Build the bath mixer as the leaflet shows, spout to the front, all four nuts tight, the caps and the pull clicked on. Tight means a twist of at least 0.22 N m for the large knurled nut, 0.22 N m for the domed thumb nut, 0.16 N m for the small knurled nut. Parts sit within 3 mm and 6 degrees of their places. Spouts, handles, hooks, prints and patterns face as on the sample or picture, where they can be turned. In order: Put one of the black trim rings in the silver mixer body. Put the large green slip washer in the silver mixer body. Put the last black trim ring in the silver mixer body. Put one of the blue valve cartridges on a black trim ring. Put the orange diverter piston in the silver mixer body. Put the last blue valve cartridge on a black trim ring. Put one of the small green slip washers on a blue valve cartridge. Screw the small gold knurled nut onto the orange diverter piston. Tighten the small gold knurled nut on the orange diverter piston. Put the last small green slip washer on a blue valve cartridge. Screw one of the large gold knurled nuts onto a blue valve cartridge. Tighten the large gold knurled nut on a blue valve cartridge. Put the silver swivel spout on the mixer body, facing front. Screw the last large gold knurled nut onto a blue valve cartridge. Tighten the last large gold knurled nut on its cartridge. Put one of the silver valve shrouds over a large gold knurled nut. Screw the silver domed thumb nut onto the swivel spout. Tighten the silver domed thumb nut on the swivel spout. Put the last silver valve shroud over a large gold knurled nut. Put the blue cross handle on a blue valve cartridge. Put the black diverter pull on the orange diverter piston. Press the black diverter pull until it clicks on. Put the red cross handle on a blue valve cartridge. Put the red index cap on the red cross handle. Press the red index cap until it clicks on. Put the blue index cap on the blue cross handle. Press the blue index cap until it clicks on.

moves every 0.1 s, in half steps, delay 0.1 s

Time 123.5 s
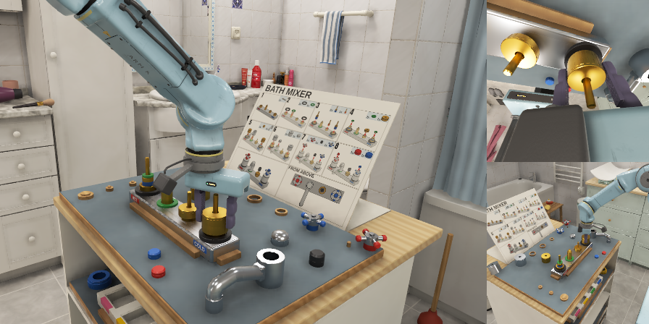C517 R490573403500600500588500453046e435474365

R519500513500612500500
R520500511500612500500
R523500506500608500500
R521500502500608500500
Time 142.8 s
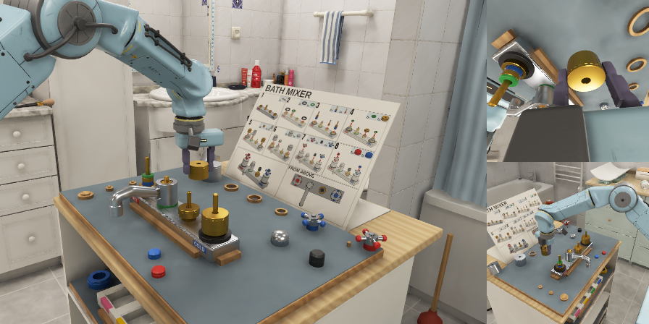C517 R475567456500600500587500550046e437489388

R479450485500442500500
R478462483500436500500
R475474480500430500500
R474482483500428500500
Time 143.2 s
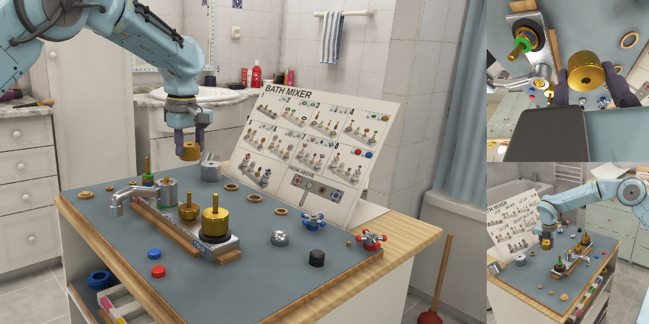C517 R471558454500600500562500578046e436485383

R476486482500428500500
R476486482500428500500
R475486480500428500500
R476488482500428500500
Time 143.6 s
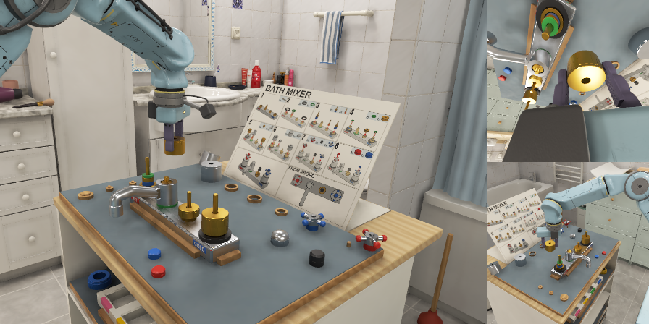C517 R466555450500600500512500599046e436480377

R478490482500432500500
R478492483500440500500
R481492487500450500500
R486496489500458500500
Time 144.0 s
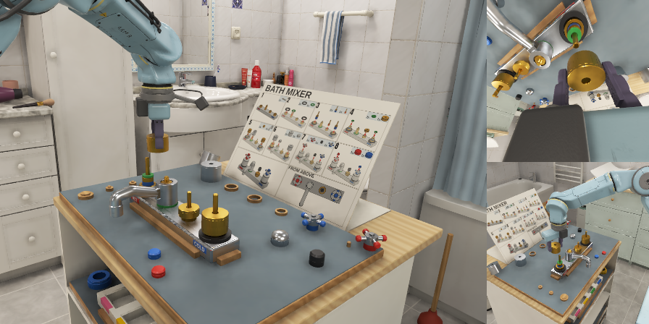C517 R461553446501600500461500592046e435477372

R487498491501464502500
R492502494501476502500
R495504497500486500500
R498504499500494500500
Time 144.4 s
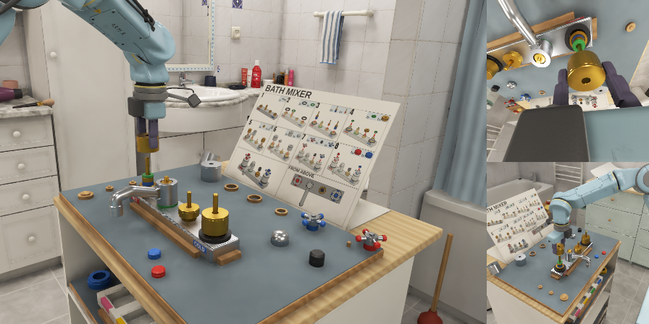C517 R458552444500600501438500579046e435476369

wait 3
R500498500
hold
hold
R500502500
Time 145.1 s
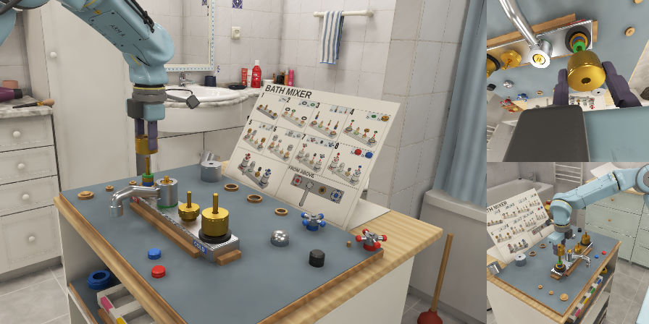C517 R458553444500600500436500577046e435476369

R500508500
R500516500
R500522500
R498530501
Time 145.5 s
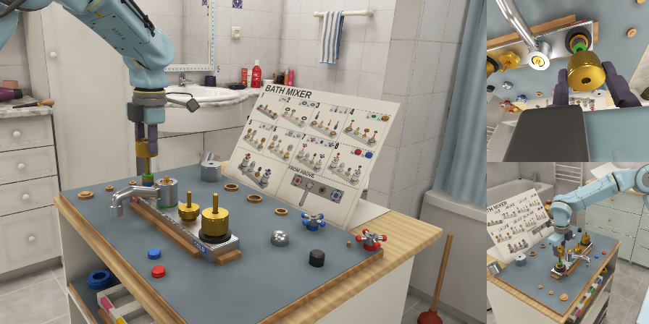C517 R458555444500600500436500577046e436476370

R498540501
R500546500
R502548499
R500544500
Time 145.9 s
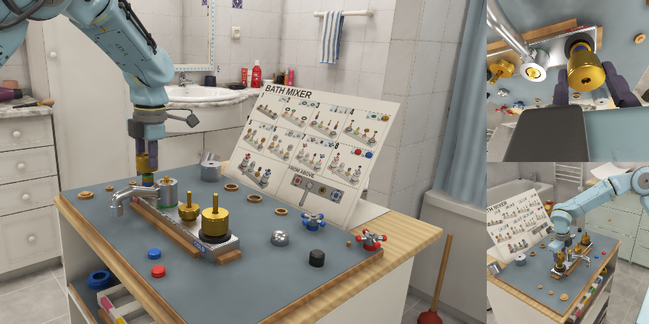C517 R458564444500600500436500577046e438479372

R500538500
R500526500
R500516500
R500508500
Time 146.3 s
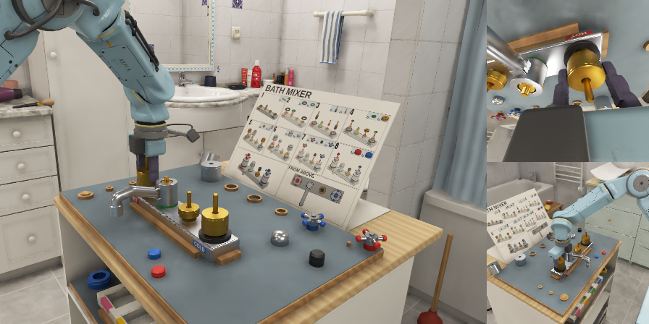C517 R458572444500600501436500577046e440481374

hold
hold
R497502497500520500500
R492500494500544500500
R488500493500570500500
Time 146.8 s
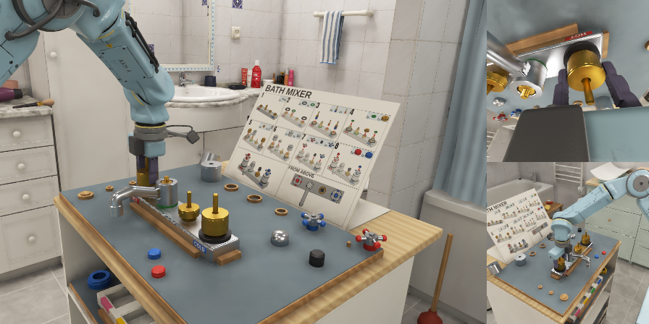C517 R457572444500600500445500583046e439481374

R484500494500590500500
R480500497500600500500
R479500500500604500500
R481500506500604500500
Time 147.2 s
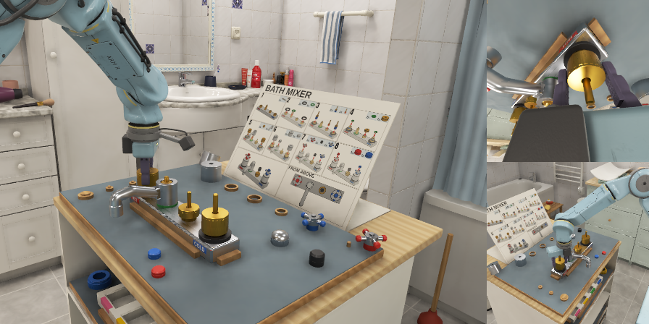C517 R454572443500600500500500600046e434478376

R481500508500604500500
R483500513500606500500
R486500517500610500500
R489500518500612500500
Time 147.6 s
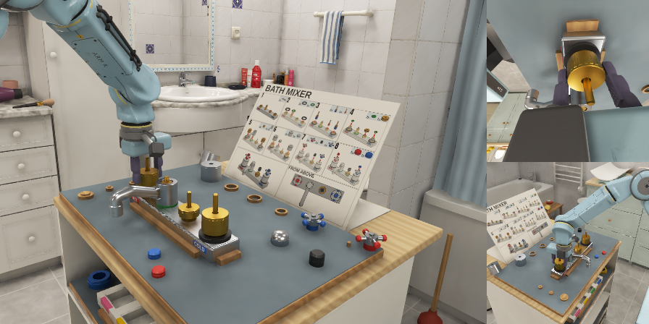C517 R449572445500600501578500562046e424477381

R494500521500610500500
R500500521500610500500
R504500520500610500500e467510531
R508500519500608500500
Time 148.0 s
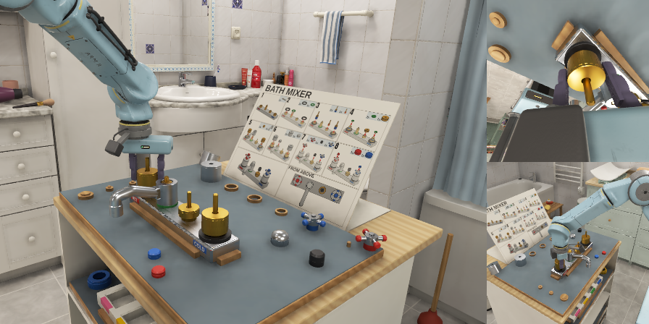C517 R448572449500600500600500493046e420478385

R511500517500610500500
R515500514501610502500
R518500511501610502500
R521500506501612502500
